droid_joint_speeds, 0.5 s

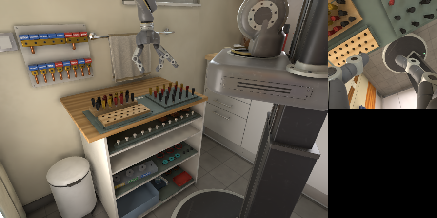R joints -6 31 -31 115 8 48 100, 505 -172 236, -4 -2 -100, -87 -49 4, 52, tips 0 -39 176, 30 125 156, 0 37 178, -30 125 156. Torso joints 870. Base. Camera 63 660 485, 36 -82 -45, -91 -40 1

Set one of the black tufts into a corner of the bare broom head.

[0.12, 0.25, -0.21, -0.20, 0.27, 0.16, 0.55, 0.66, 0.000, 0.000, 0.000, 0.000, 0.000, 0.000, 0.000, 0.000, 0.000, 0.000, 0.000, 0.000, 0.000, 0.000, 0.000, 0.000]
